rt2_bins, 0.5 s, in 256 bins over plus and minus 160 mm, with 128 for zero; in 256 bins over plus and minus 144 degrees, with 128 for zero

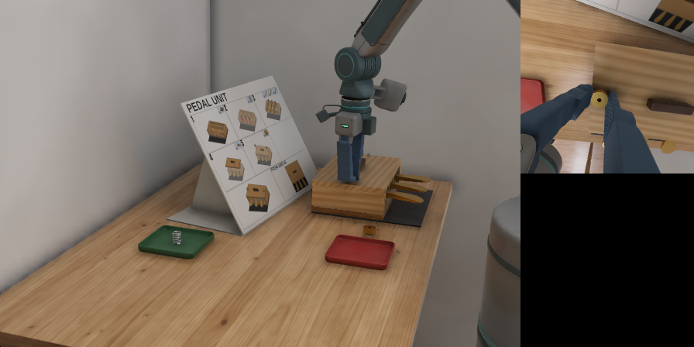R 311 491 95, 1 0 -100, 99 -10 1, 24. Base. Camera -1160 123 561, 89 35 -30, 38 -93 2

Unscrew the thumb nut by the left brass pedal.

0 127 132 128 128 128 148 197 128 128 128
